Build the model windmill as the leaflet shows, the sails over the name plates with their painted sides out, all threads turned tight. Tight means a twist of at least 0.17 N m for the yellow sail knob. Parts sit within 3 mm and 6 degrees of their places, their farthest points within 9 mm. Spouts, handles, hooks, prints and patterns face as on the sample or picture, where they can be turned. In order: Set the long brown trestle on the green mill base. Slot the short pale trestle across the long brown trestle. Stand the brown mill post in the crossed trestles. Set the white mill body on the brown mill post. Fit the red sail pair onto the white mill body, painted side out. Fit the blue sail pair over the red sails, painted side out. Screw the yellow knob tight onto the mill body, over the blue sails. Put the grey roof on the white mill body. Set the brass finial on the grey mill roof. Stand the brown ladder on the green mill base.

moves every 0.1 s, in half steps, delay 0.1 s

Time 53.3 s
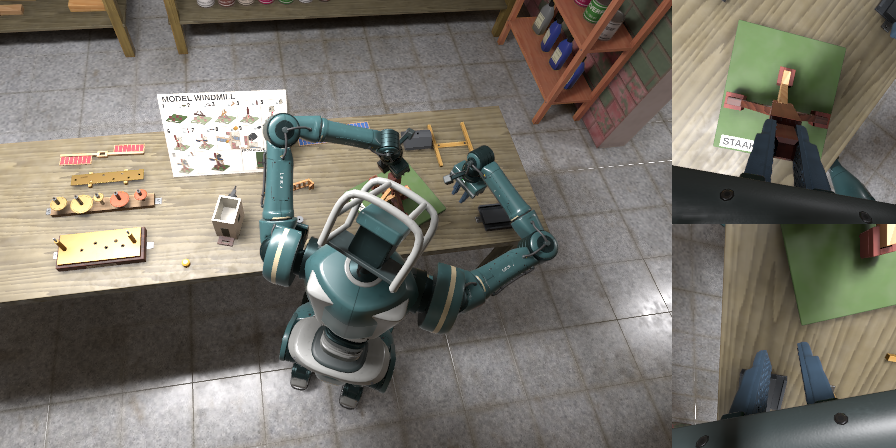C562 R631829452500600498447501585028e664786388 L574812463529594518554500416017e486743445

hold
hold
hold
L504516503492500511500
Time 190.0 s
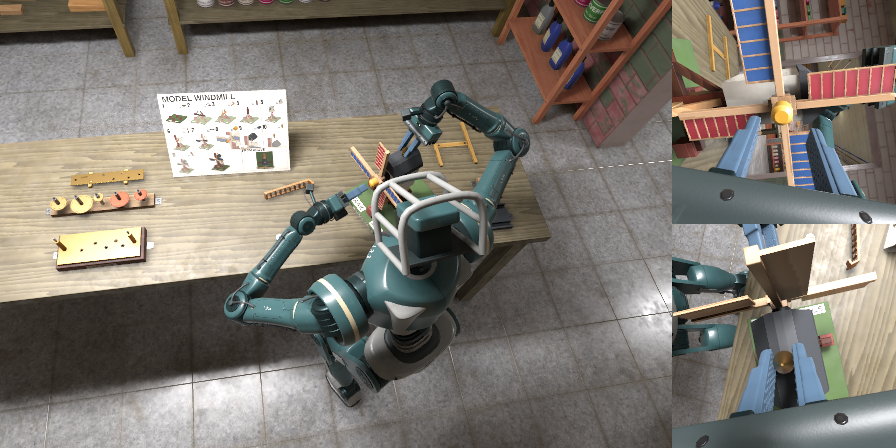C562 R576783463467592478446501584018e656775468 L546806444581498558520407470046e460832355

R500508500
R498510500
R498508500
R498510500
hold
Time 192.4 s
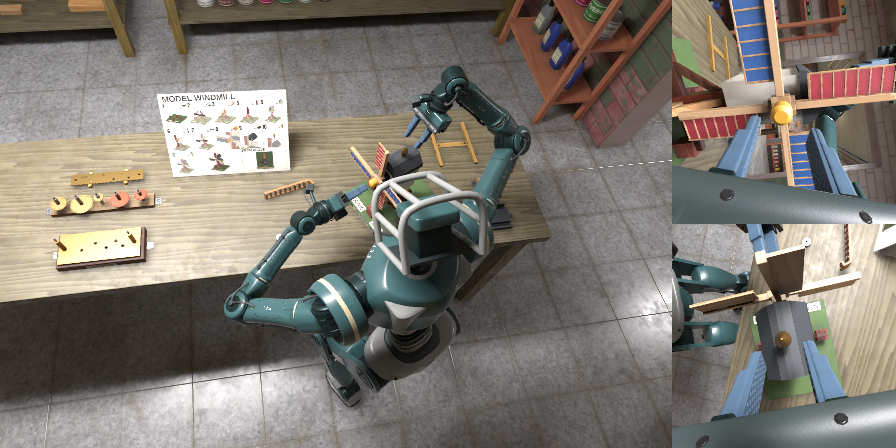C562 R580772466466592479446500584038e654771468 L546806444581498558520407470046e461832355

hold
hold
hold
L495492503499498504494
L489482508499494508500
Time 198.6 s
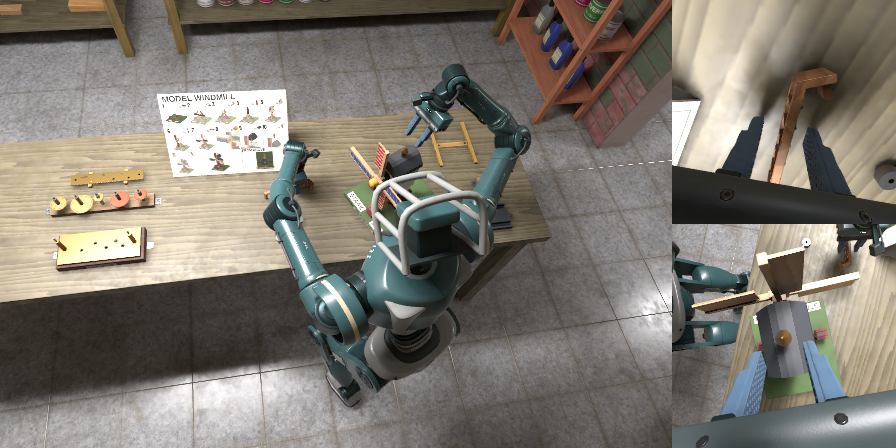C562 R580772466466592479446500584038e655770468 L492865478501600499538498407040e487786408

hold
L500500500500500500460
hold
hold
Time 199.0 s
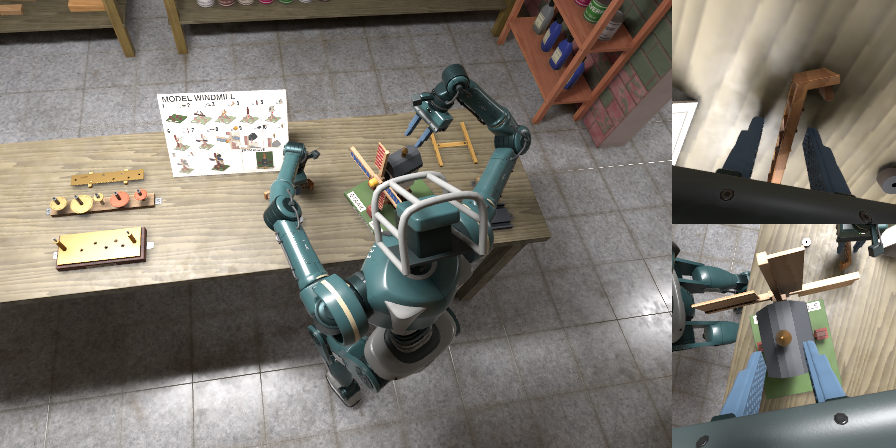C562 R580772466467592479446500584038e655770468 L492866478501600499538499408036e487787408

hold
hold
hold
hold
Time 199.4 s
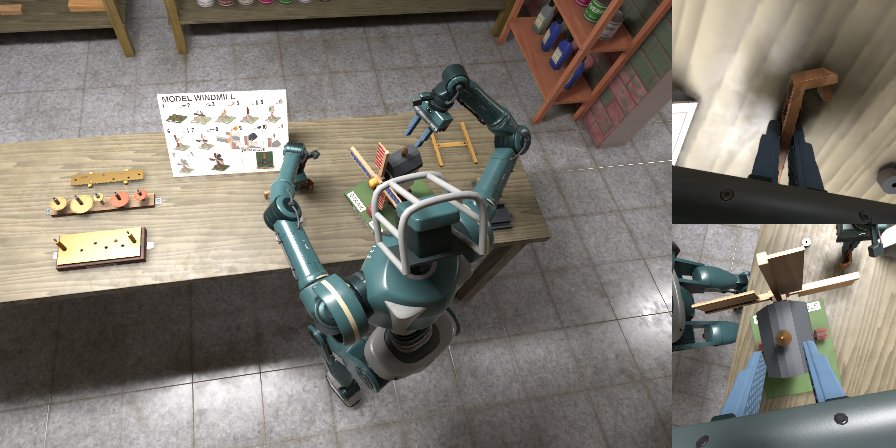C562 R580772466466592479446500584038e655770468 L492866478501600499538499408009e487787408

hold
L500490500
L500478498
L501460492
L504444484500498500500
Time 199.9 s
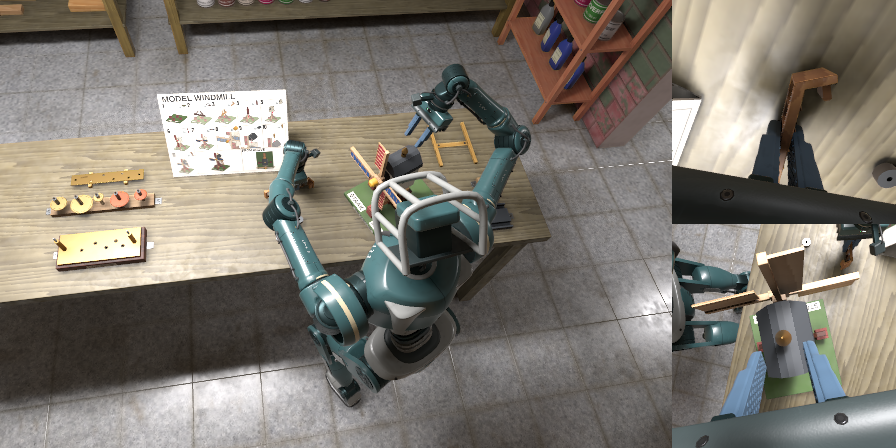C562 R580772466466592479446500584038e655770468 L493863478501600499538499407009e487785408

L511430471
L516424460500496498500
L520422447500494498500
L522422437500494498500
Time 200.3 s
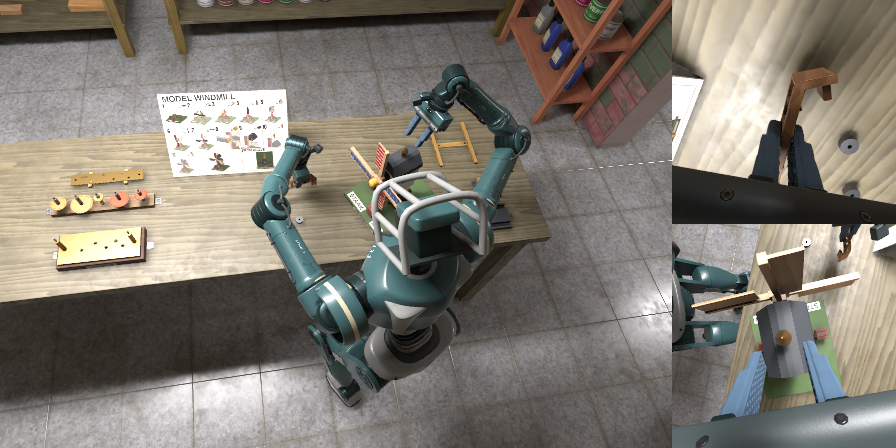C562 R580772466466592479446500584038e655770468 L495848471501600500540500408009e481773402

L525418431500496498500
L527418429498494498500
L527418431498494498500e485432443
L527418431500494498500e487436439
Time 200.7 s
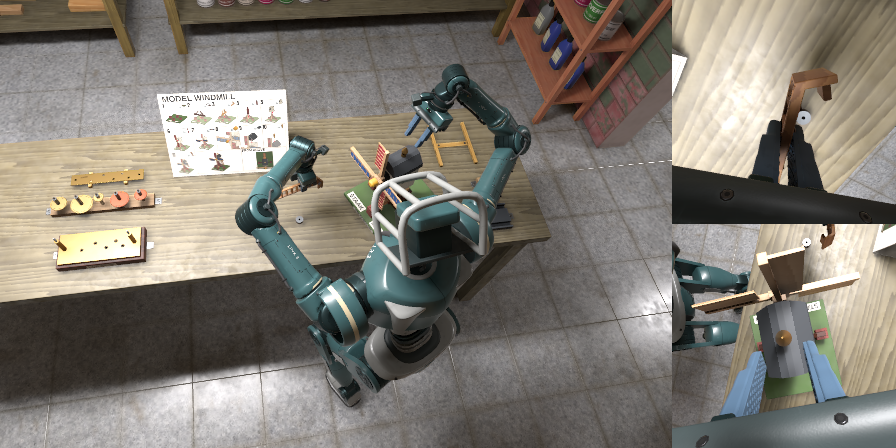C562 R580772466466592479446500584038e655770468 L501828455502600501544500410009e473754388

L527420431500494498500e489444440
L527418429499494496500e489448438
L527418431499496496500
L527418431500496498500
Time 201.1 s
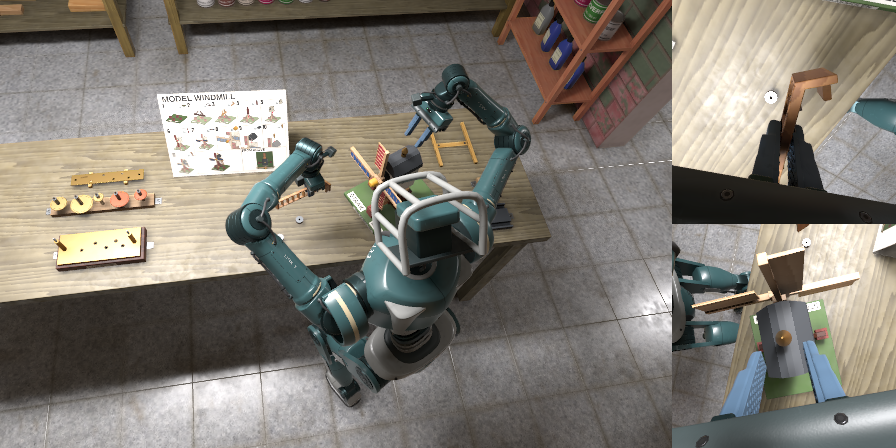C562 R580772466466592479446500584038e655770468 L507811440504600502547500412009e470742374

L527416431500494498500
L527416431500494498500
L527418431498494498500e508464438
L527418431498496498500
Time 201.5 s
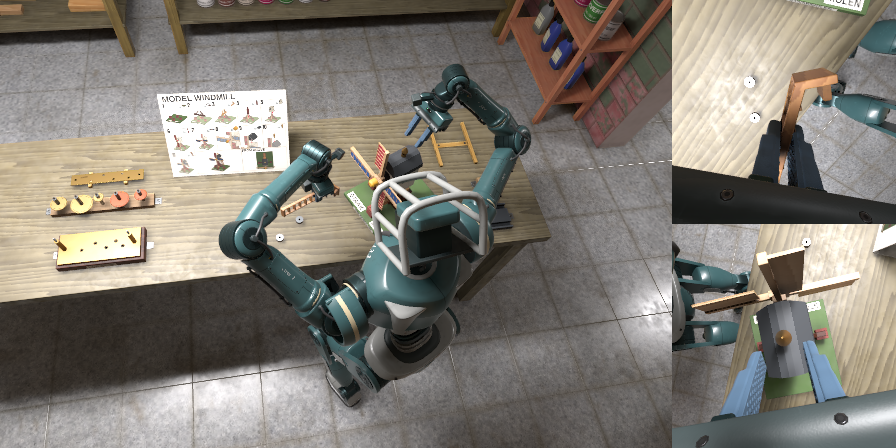C562 R580772466467592479446500584038e655770468 L512793425505600503551500414009e470734360

L529418434500496498500
L526422437500494498500
L520438448
L513460468
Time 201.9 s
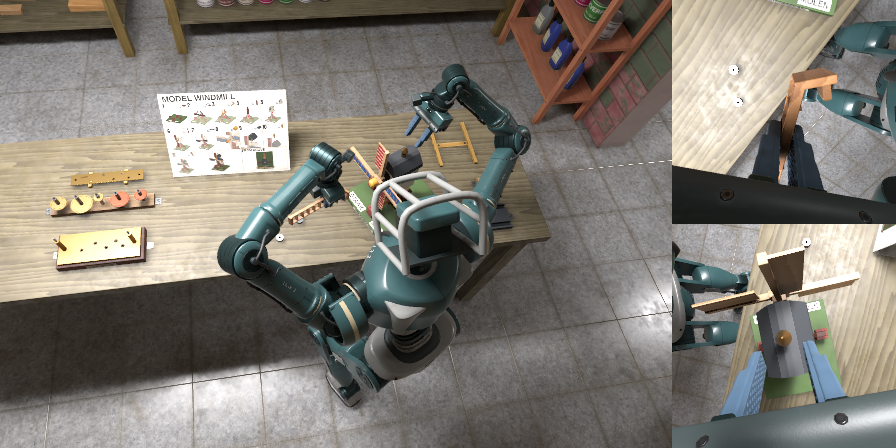C562 R580772466466592479446500584038e655770468 L517778413505600504554501416009e471730351

R500500502 L506480485
L501494496500498500500
L500500500e505496495
hold
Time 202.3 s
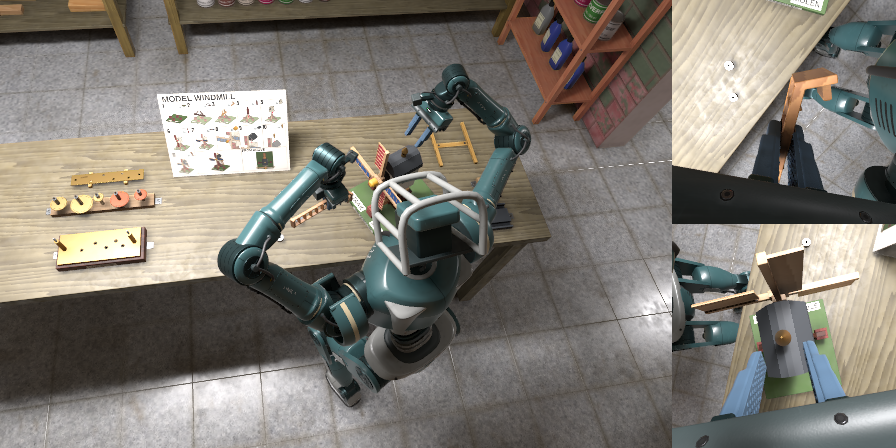C562 R580772466466592479446500584038e654770468 L518775410505600504554500416009e472729348

hold
hold
B500501497
B499502492
B498503486
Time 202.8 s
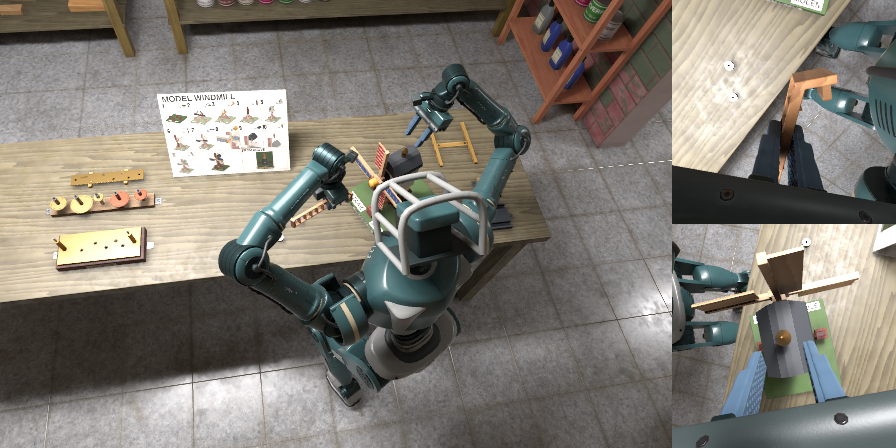C562 R581772466466592479446500584038e655770467 L518775410505600504554500416009e472729348

B497504481
B497505475
B496506470
B495507464
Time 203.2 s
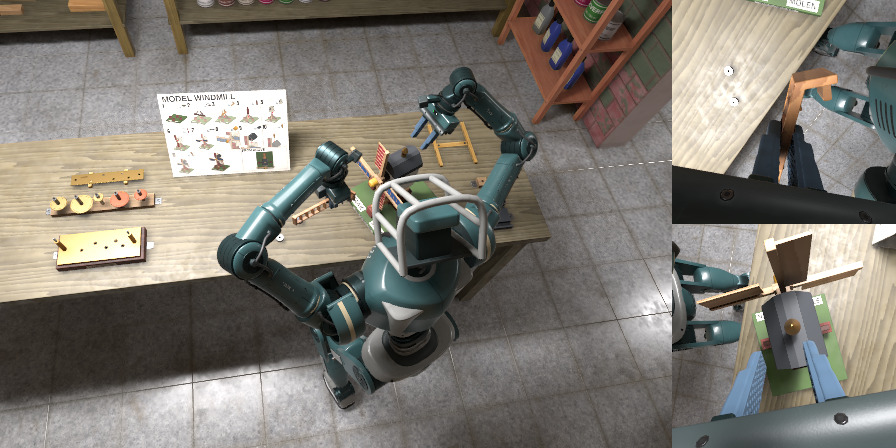C562 R586772463465592481451500587038e662770459 L521775412506600504549500413009e470729353

B494509459
B494510454
B494511449
B493512445
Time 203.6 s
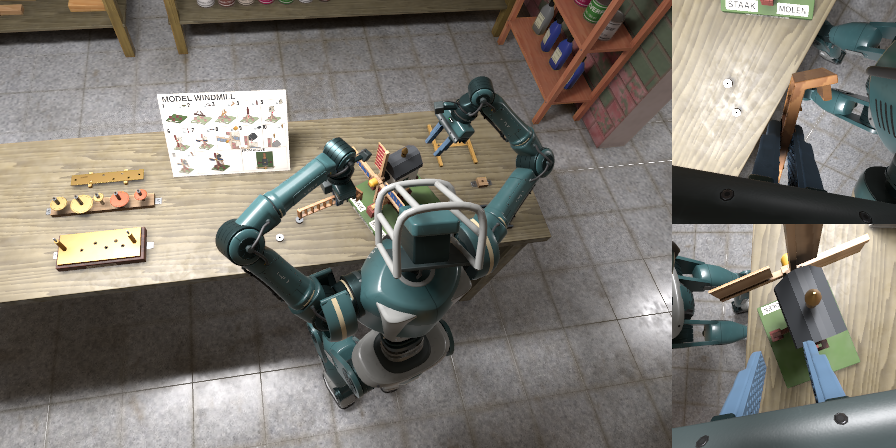C562 R596772458463592485461500592038e669770447 L525775414506600503539500408009e469729360

B492513440
B492514436
B492514433
B492515430
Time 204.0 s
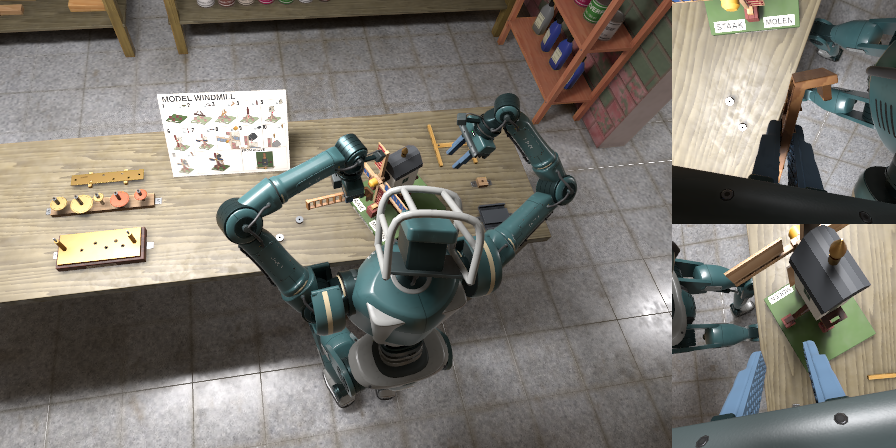C562 R612772446461592493480500598038e682770417 L533775416506600502520500402009e468729377

B491516425
B490517423
B490517420
B490518418
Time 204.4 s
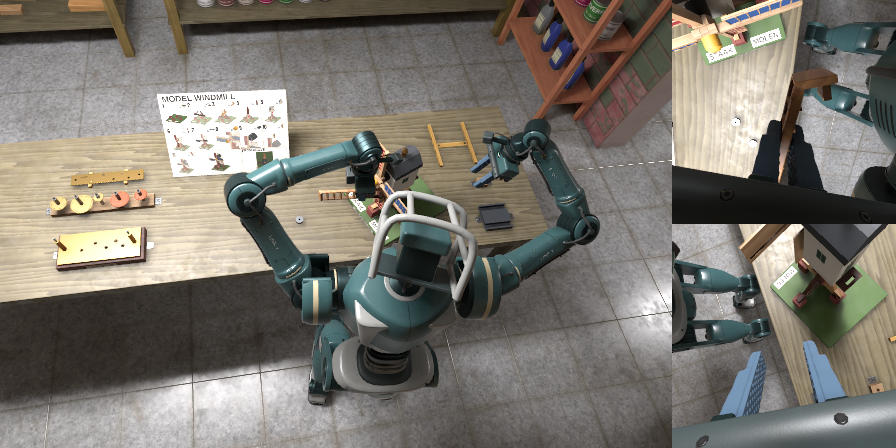C562 R624772431460592500500500600038e688770393 L542775418507600500500500400009e469729390

B490518416
B490518415
B490519413
B489519413
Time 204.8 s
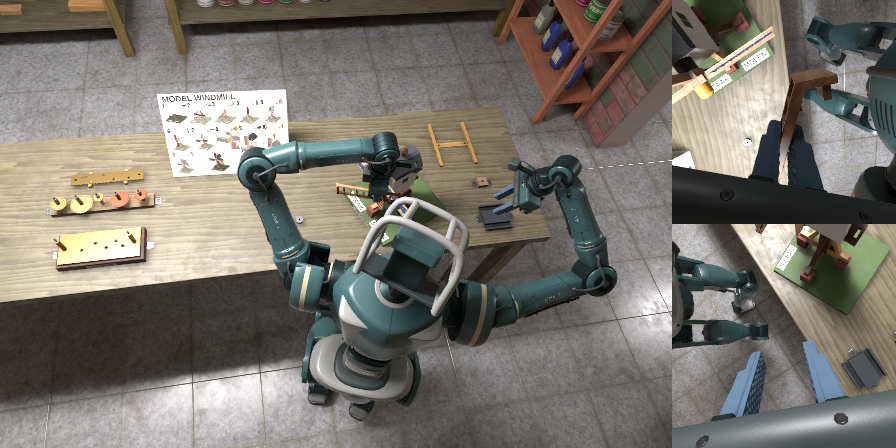C562 R637772407462592511527500596038e687770348 L554775417506600499473500404009e478729412

B489519412
B489519412
B490519412
B490519413
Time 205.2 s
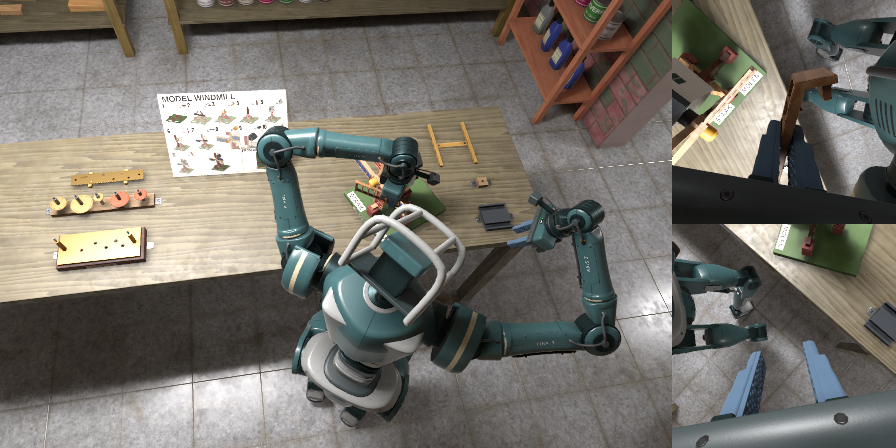C562 R642772384465592520549500587038e679770320 L564775413506600497451500413009e487729424

B490519414
B490518417
B490517419
B490517421
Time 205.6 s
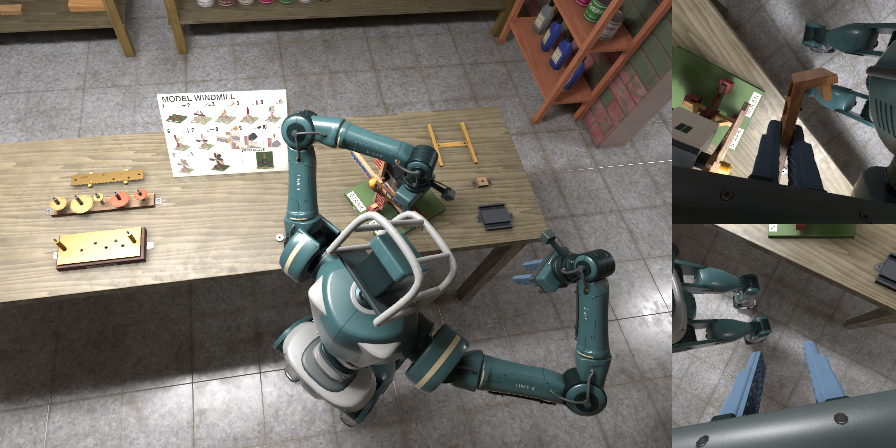C562 R642772359472592528569500572038e661770287 L573775407505600496431500428009e502729437

B490517422
B491516425
B491515429
B492514433
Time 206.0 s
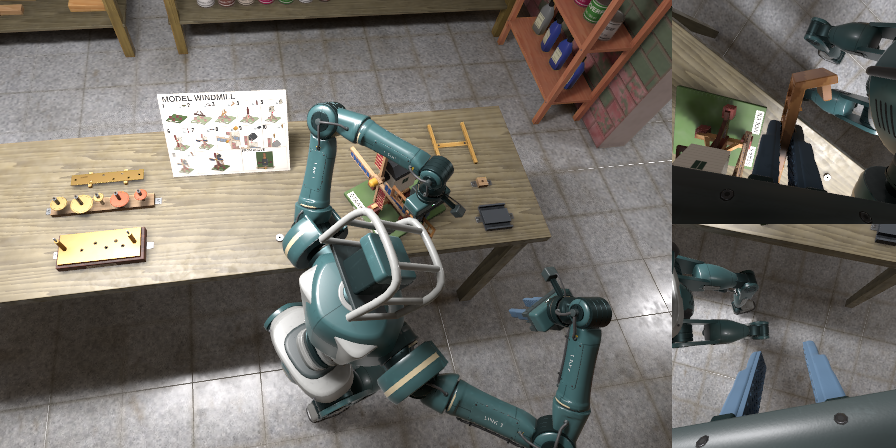C562 R636772337479592534584500554038e638770262 L580775399504600495416500446009e517729445

B492514437
B493513440
B493512445
B493510449
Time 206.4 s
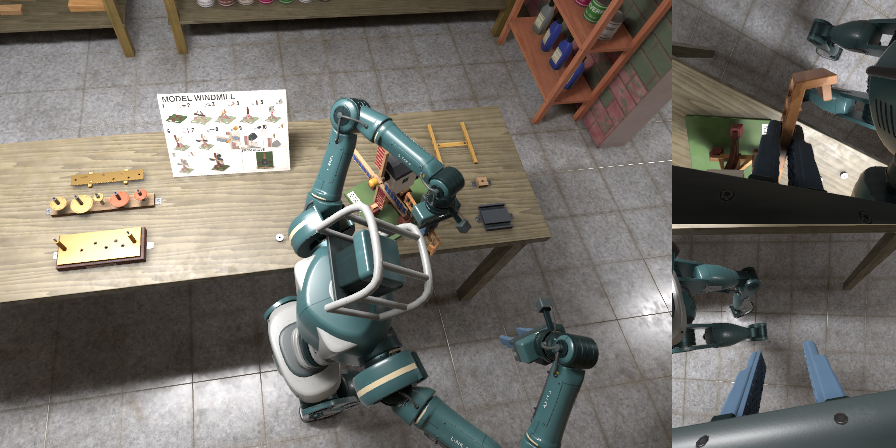C562 R626772318486592537594500535038e610770244 L584775391503600494406500465009e535729449

B494509454
B495509458
B495508464
B496507470
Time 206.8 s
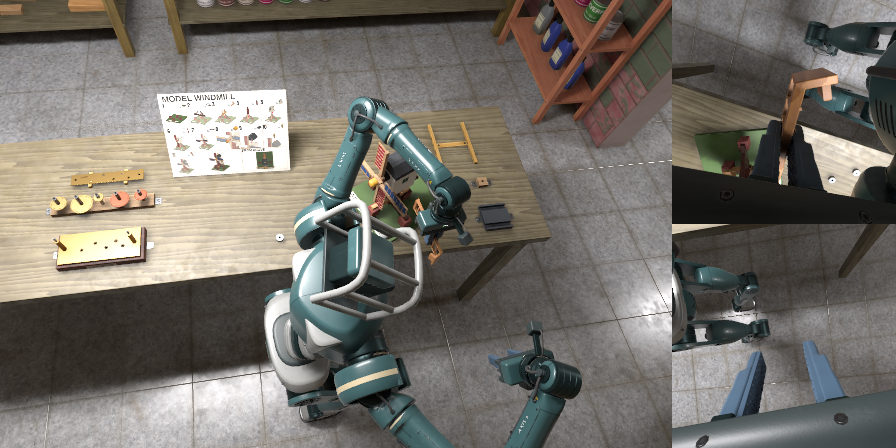C562 R619772308491592539597500524038e597770238 L586775385502600494403500476009e542729449

B497505476
B497504481
B498503486
B499502491
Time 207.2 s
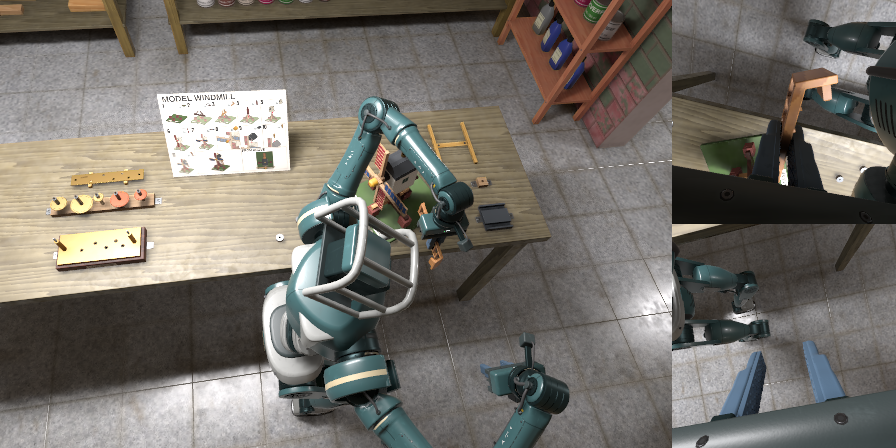C562 R613772302494592539599500516038e584770234 L587775382501600493401500484009e549729449

hold
hold
hold
hold
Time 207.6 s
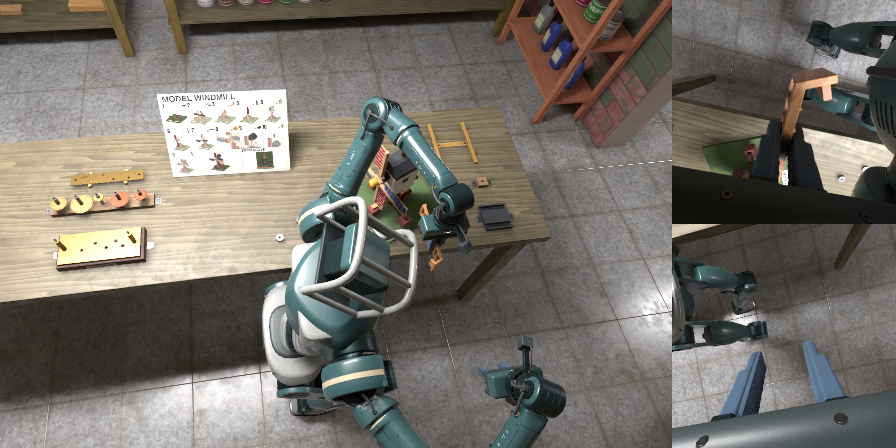C562 R613772302494592539599500515038e584770233 L587775382501600493401500485009e549729449

R500502500 L500502500
R500512500e500512500 L500512500e500512500
R500530500e500530500 L500528500e500530500
R500544500e500544500 L500544500e500544500
R500552500e498548498 L500552500e502548502
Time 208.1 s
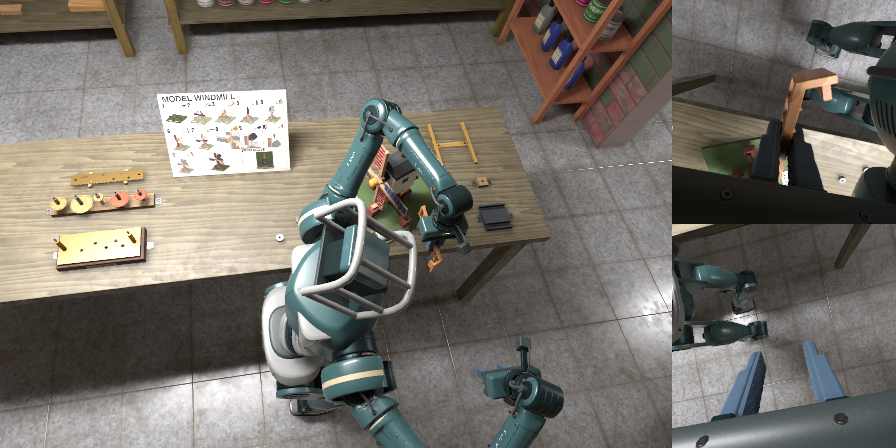C562 R612775302494592539599500515038e584773233 L587778382501600494401500485009e549732449

R500552500e498548498 L500552500e502546502
R500548500e498546498 L500548500e500544500
R500540500e502542502 L500540500e498542500
R500526500e503534505 L500526500e498538498
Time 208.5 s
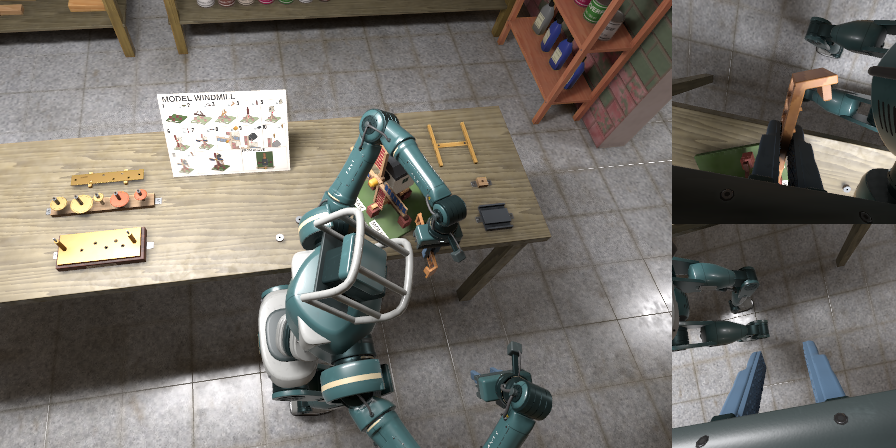C562 R612786302494592539599500515038e583784233 L587789382501600494401500485009e549742450

hold
hold
hold
hold
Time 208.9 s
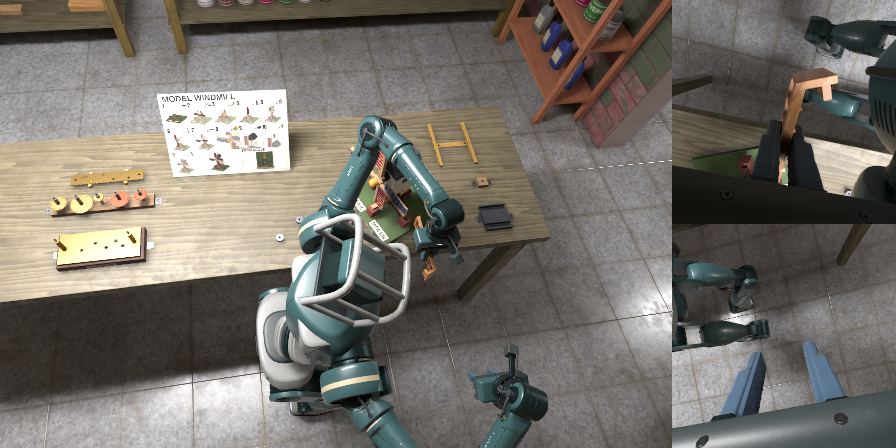C562 R612789302494592539599500515038e584788234 L587792382501600493401500485009e549746449

hold
L509492505498498498500
L520478513497496495500
L536456526493494491500
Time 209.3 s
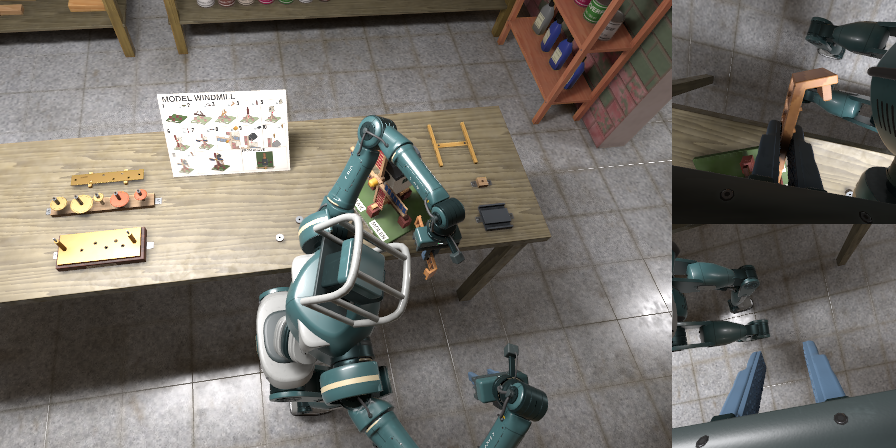C562 R612789302494592539599500515038e584788233 L588791382503600493401501484009e549746449

L549438538490490486500
L555428547487488482500e479506519
L554422553485488479500
L547422560487488478500
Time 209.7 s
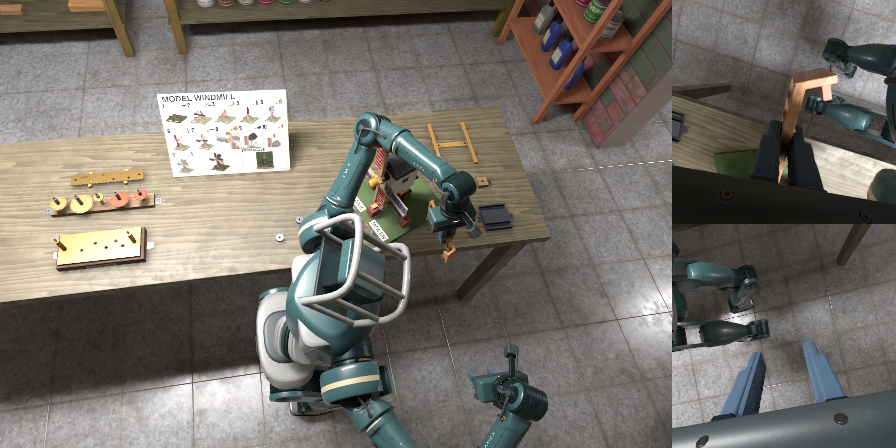C562 R612789302494592539599500515038e584788233 L600775392515597484404511475009e546748454

L538422565488486476500
L527426571486486475500
L514430577486488474500e460516534
L500440581486488474500
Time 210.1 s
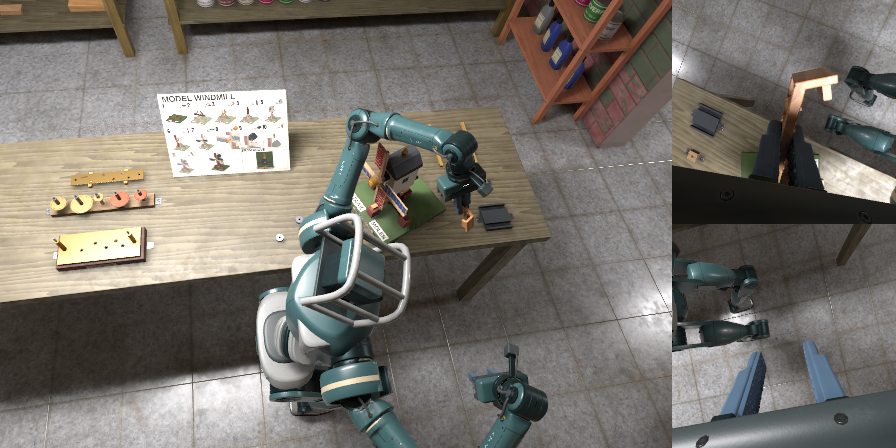C562 R612789302494592539599500515038e584788234 L606761405532592477409523466009e542750458

L485448585486490472500e458542550
L470460586488492472500e459558556
L460476587490494474500e459566556
R500500500 L450490585492496476500e455574556
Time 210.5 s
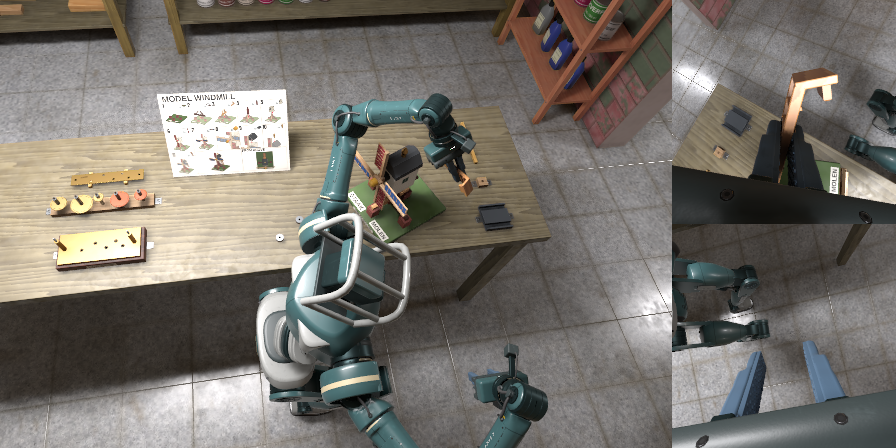C562 R613789302494592539599500515038e584788234 L601751426553579470419538456009e530762472

L444502584492496476500e456584552
L444512584493498479500
L446522587495500479500
L450528585495502479500
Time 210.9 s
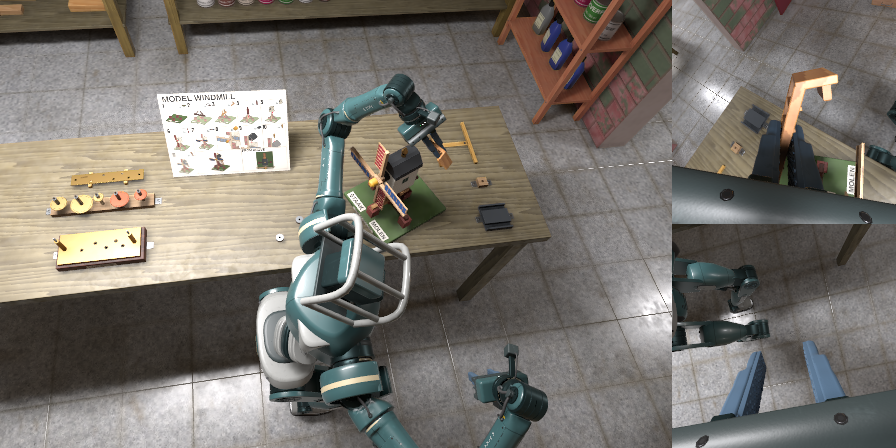C562 R613789302494592539599500515038e584788233 L591753442565569468426547452009e523776480

L458532587495502479500
L470538590495504481500
L482542590495504481500
L496546592495504481500
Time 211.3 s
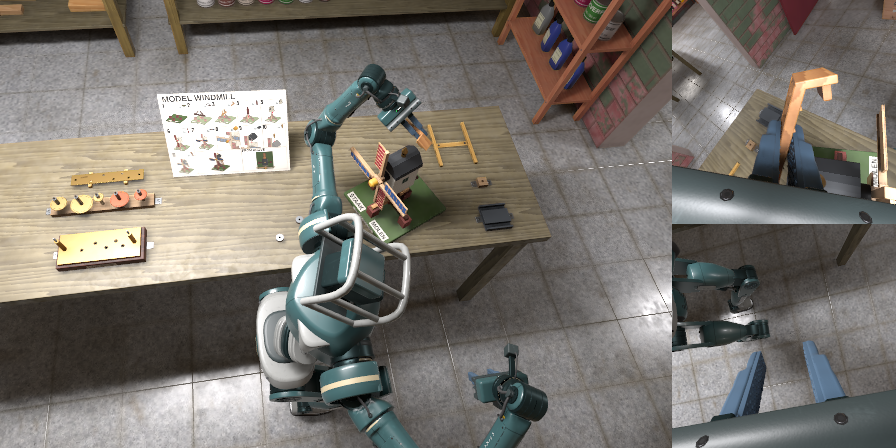C562 R613789302494592539599500515038e584788233 L582761464575555463434557452009e511799484

L506546590495506481500
L519550584493506481500
L530556580491508482500
L540562571488510484500
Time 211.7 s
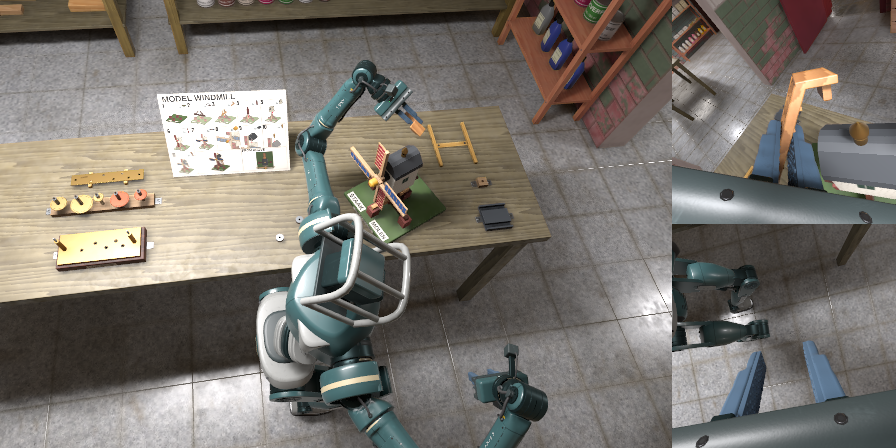C562 R612789302494592539599500515038e584788233 L586772482579542456440563451009e505810484

L545568560486512486500
L548576546484514487500
L546580531481516489500
L543588513479518491500
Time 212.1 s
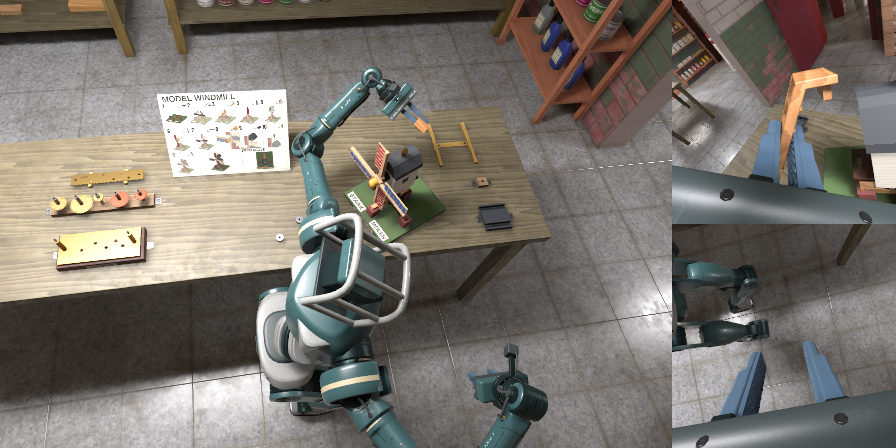C562 R612789302494592539599500515038e584788233 L594786491578530445440563451009e503812483

L537592498477520494500
L527594482474520496500e510502502
L519594469474522498500
L509592457474522500500
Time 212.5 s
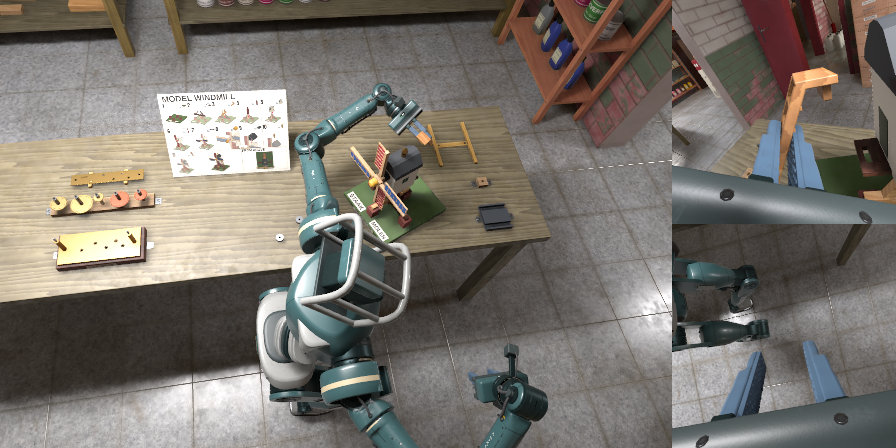C562 R613789302494592539599500515038e584788233 L601805489569515430436557449009e505811483

L499594451475522504500e511484506
L493586452477520505500e515482506
L492574458481516503500e519484505
L493554469488512502500e516490502
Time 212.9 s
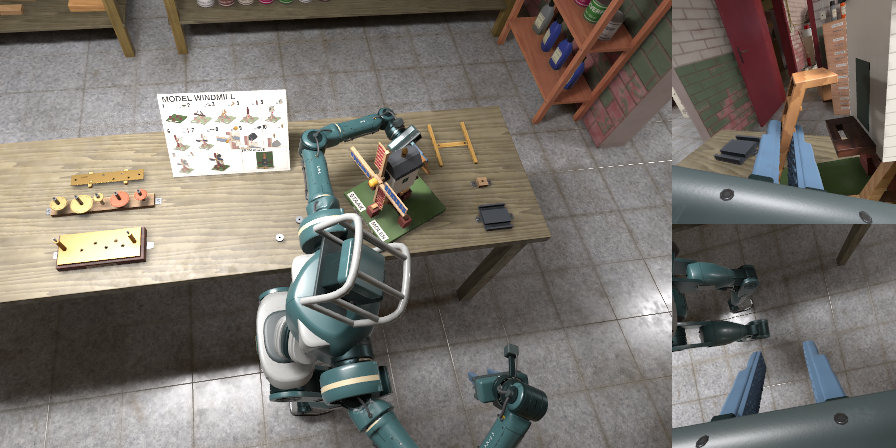C562 R613789302494592539599500515038e584788233 L601824479558503418427546450009e507809484

L495536479493506503500e512496502
L498518490498504502500e506498501
Le502498500
hold
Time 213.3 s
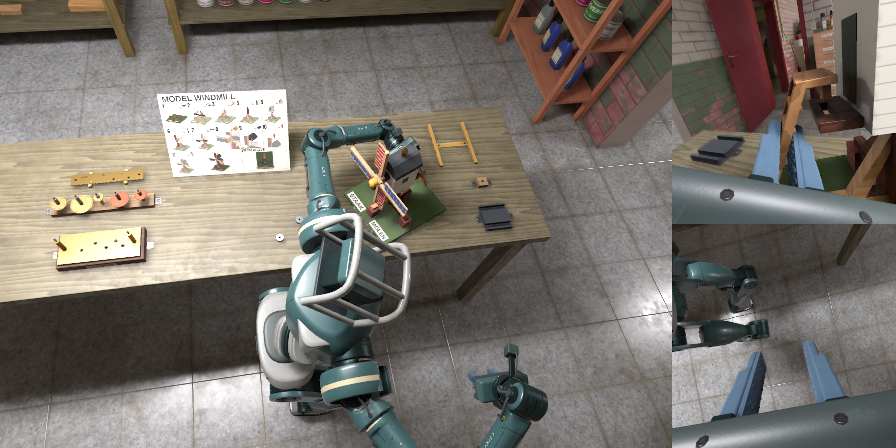C562 R613789302494592539599500515038e584788233 L600831475554500416424543452009e510808485

hold
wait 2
L500498502
hold
hold
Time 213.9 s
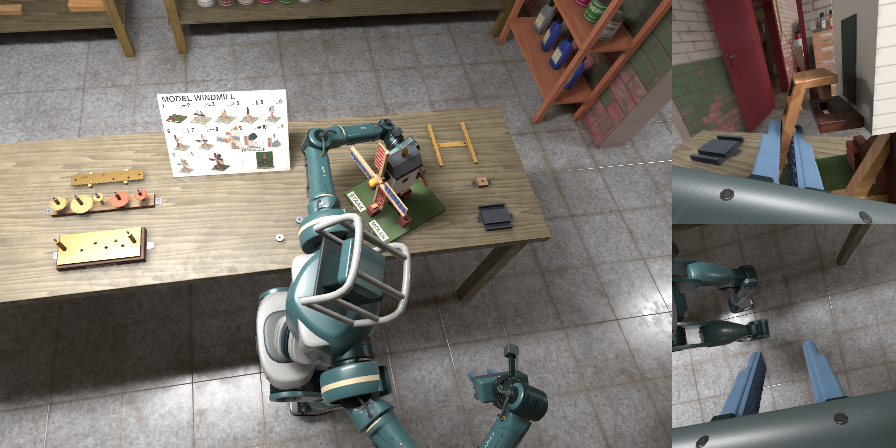C562 R613789302494592539599500515038e584788233 L600830476553500416424543452009e510808485

L500500500
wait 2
L500504500
L500508500
L498512500
L498516500500498500500
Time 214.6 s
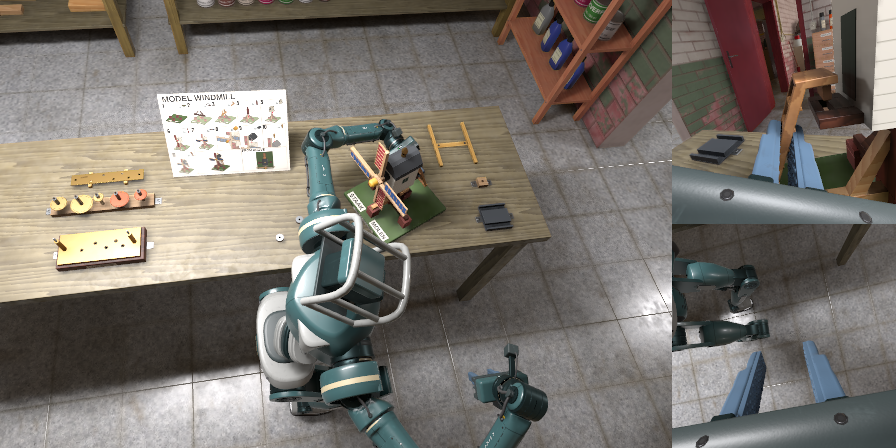C562 R613789302494592539599500515038e584788233 L600831476553500415424543452009e511808485

L500518500
L500518500
L500514500
L500508500
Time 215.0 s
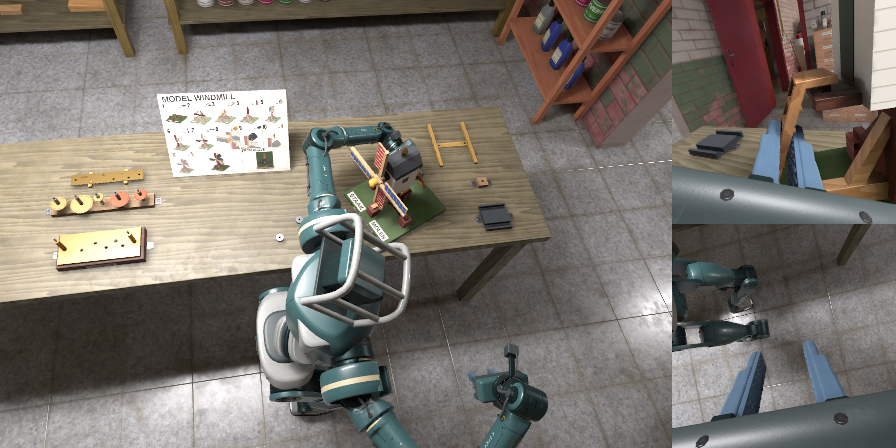C562 R613789302494592539599500515038e584788233 L600835476554500416424543451009e512807485

L500504500
hold
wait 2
L498502498
L496506497500502500500
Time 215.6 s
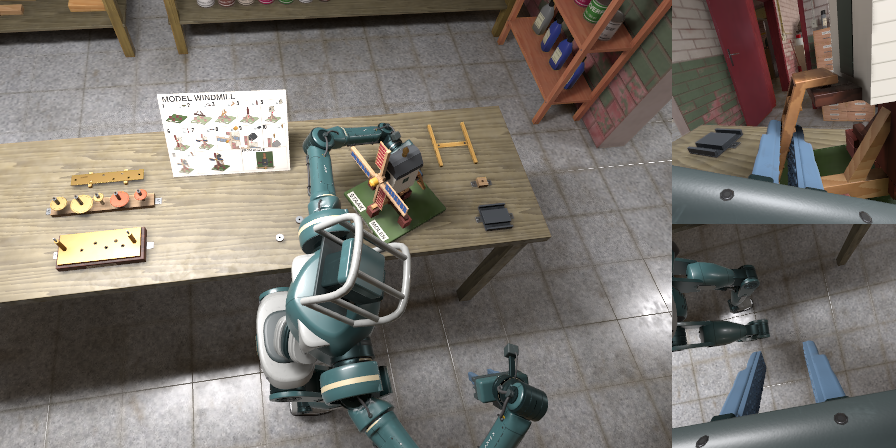C562 R613789302494592539599500515038e584788233 L600836476554500416424543451009e512807485

L494508497
L496508497500502500500
L496506497
L496504497
